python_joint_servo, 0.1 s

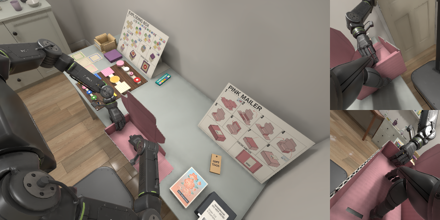R joints 24 36 -65 93 68 -45 -51, 365 -59 13, 2 3 -100, 4 100 3, 81, tips 13 -11 102, 18 89 104, 4 90 105, -10 90 102, -23 87 86. L joints 54 42 -106 85 -56 35 103, 351 108 19, -23 -10 -97, -1 99 -10, 10, tips 15 -36 105, 17 -57 105, 3 -61 104, -10 -57 102, -24 -59 91. Torso joints 861. Base. Camera 218 -381 858, 41 39 -82, 74 -67 5
right.servo_j([0.424, 0.627, -1.132, 1.626, 1.193, -0.779, -0.895])
right.gripper.move(0.081)
right.move_thumb(0.013, -0.011, 0.102)
right.move_index(0.018, 0.089, 0.104)
right.move_middle(0.004, 0.090, 0.105)
right.move_ring(-0.010, 0.090, 0.102)
right.move_little(-0.023, 0.087, 0.086)
left.servo_j([0.947, 0.726, -1.842, 1.486, -0.978, 0.608, 1.801])
left.gripper.move(0.010)
left.move_thumb(0.015, -0.036, 0.105)
left.move_index(0.017, -0.057, 0.105)
left.move_middle(0.003, -0.061, 0.104)
left.move_ring(-0.010, -0.057, 0.102)
left.move_little(-0.024, -0.059, 0.091)
torso.move(0.861)
base.move(0.000, 0.000, 0.000)

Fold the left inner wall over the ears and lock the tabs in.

right.servo_j([0.425, 0.644, -1.126, 1.663, 1.190, -0.793, -0.868])
right.move_thumb(0.015, -0.007, 0.103)
right.move_index(0.017, 0.089, 0.104)
right.move_middle(0.004, 0.085, 0.106)
right.move_little(-0.024, 0.088, 0.086)
left.servo_j([0.927, 0.708, -1.830, 1.446, -0.951, 0.631, 1.789])
left.gripper.move(0.000)
left.move_thumb(0.014, -0.048, 0.100)
left.move_ring(-0.010, -0.056, 0.102)
left.move_little(-0.023, -0.059, 0.091)
torso.move(0.860)
